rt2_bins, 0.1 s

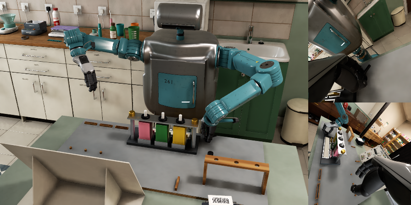R 463 -328 253, -1 1 -100, 72 70 0, 32, tips 15 23 124, 24 70 125, 6 70 125. L 412 190 33, 0 0 -100, 91 41 0, 15, tips 15 -31 124, 24 -61 125, 6 -61 125. Base. Camera 1622 247 834, -86 -21 -46, -24 97 0

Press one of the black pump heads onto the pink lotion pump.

0 128 128 128 128 128 128 169 128 128 128 128 128 128 128 128 128 128 124 138 128 128 132 254 128 128 128 128 128 128 128 128 128 128 128 128
